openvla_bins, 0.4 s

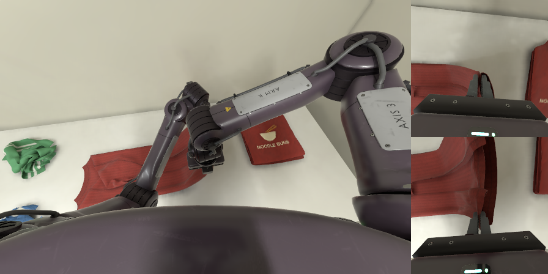R -3 108 574, -2 40 92, 98 -15 9, 4. L -41 -70 680, -5 28 96, 98 -15 9, 7. Base. Head 0 58. Camera 1522, 0 -53 -85

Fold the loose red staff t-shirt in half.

130 128 128 128 128 128 0 130 128 128 128 128 128 14 125 148 128 128 128
